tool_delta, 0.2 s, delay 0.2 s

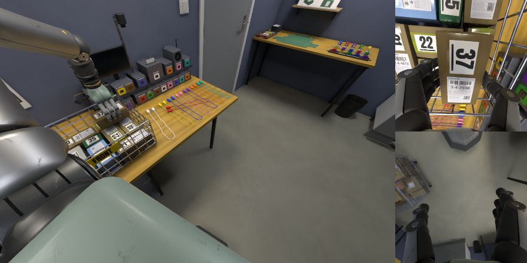R 453 219 113, 0 100 0, -54 0 84, 126, tips 0 -75 145, 23 74 147, 0 74 147, -23 74 147. L -432 460 528, -1 100 -1, -74 0 68, 72, tips 0 45 145, 23 -45 147, 0 -45 146, -23 -44 147. Base. Head 29 49. Camera 614, 0 75 66, 100 0 0

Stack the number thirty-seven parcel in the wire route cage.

R500499500500500500500i500500500m500500500r500500500 L493504523500500500485t500486498i500507500m500507500r500508499 B500500500
